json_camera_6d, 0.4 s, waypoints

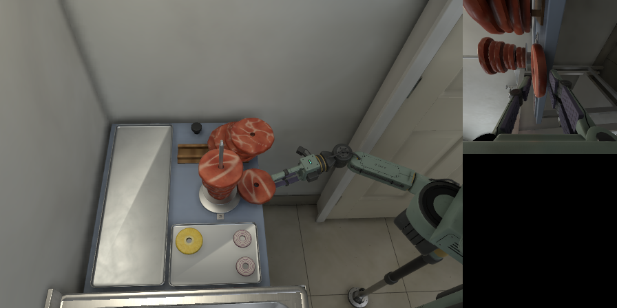R 154 87 1238, -94 33 -13, 4 49 87, 33. Base. Camera 1089, 4 -54 -84
{"arm": {"position": [0.154, 0.087, 1.238], "rotation": [-0.351, -0.809, 0.471, 0.045, 0.488, 0.872], "gripper": 0.033}, "base": [0.000, 0.000, 0.000]}

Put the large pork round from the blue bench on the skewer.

{"arm": {"position": [0.144, 0.091, 1.236], "rotation": [-0.343, -0.815, 0.466, 0.044, 0.482, 0.875], "gripper": 0.033}, "base": [0.000, 0.000, 0.000]}
